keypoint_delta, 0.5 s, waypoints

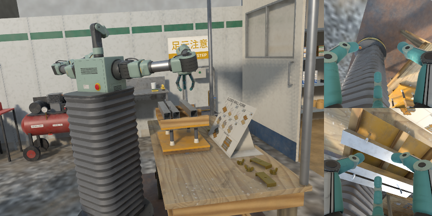R 139 223 1622, 1 100 1, 2 1 -100, 60, tips 0 -38 146, 32 19 147, -33 19 146. L -568 221 2088, 0 100 1, 50 -1 87, 84, tips 0 50 147, 43 -25 147, -43 -25 147. Base. Camera 537, -1 21 98, 100 7 0

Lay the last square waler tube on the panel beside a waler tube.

R502501503499500495499500504t500500500i500500500m500500500 L502501503501501503497500495t500500500i500500500m499500500 B535487638
